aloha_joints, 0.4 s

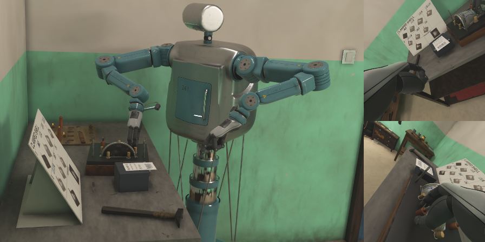R joints 81 39 -106 125 29 -59 72, 400 -68 923, 1 3 -100, 84 54 2, 27, tips 15 26 124, 21 68 126, 4 68 125. L joints 33 97 -49 131 60 -37 33, 379 359 988, 0 0 -100, -95 30 0, 0, tips 33 -78 95, 29 -110 121, 5 -40 64. Torso joints 361. Base. Camera 1661 1331 1535, -72 -65 -26, -68 73 6
[0.579, 1.690, -0.862, 2.279, 1.050, -0.639, 0.580, 0.00, 0.033, -0.078, 0.095, 0.029, -0.110, 0.121, 0.005, -0.040, 0.064, 1.417, 0.686, -1.856, 2.182, 0.508, -1.023, 1.264, 0.28, 0.015, 0.026, 0.124, 0.021, 0.068, 0.126, 0.004, 0.068, 0.125, 0.361, 0.000, 0.000, 0.000]

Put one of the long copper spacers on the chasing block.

[0.578, 1.689, -0.862, 2.278, 1.048, -0.639, 0.581, 0.00, 0.033, -0.078, 0.095, 0.029, -0.110, 0.121, 0.005, -0.040, 0.064, 1.527, 0.711, -1.835, 2.249, 0.630, -1.055, 1.249, 0.34, 0.015, 0.023, 0.124, 0.021, 0.070, 0.126, 0.004, 0.071, 0.125, 0.361, 0.000, 0.000, 0.000]
